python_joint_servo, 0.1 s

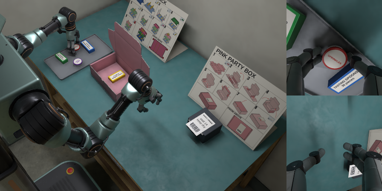R joints 17 -5 113 -2 -114 0, 523 -207 167, 29 5 -96, 96 -1 29, 40, tips 0 -29 145, 12 28 146, -12 28 146. L joints 26 30 64 27 -93 -155, 527 477 21, 0 -1 -100, 79 61 0, 53, tips 0 34 146, 12 -35 146, -12 -36 147. Torso joints 756. Base. Camera -4 -785 1231, 40 47 -79, 77 -64 0
right.servo_j([0.302, -0.087, 1.979, -0.043, -1.982, -0.004])
right.gripper.move(0.040)
right.move_thumb(0.000, -0.029, 0.145)
right.move_index(0.012, 0.028, 0.146)
right.move_middle(-0.012, 0.028, 0.146)
left.servo_j([0.452, 0.518, 1.116, 0.468, -1.620, -2.708])
left.gripper.move(0.053)
left.move_thumb(0.000, 0.034, 0.146)
left.move_index(0.012, -0.035, 0.146)
left.move_middle(-0.012, -0.036, 0.147)
torso.move(0.756)
base.move(0.000, 0.000, 0.000)

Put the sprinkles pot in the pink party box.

right.servo_j([0.303, -0.089, 1.979, -0.045, -1.982, -0.004])
left.servo_j([0.451, 0.518, 1.116, 0.466, -1.615, -2.707])
left.gripper.move(0.044)
left.move_thumb(0.000, 0.029, 0.146)
left.move_index(0.012, -0.030, 0.146)
left.move_middle(-0.012, -0.031, 0.147)
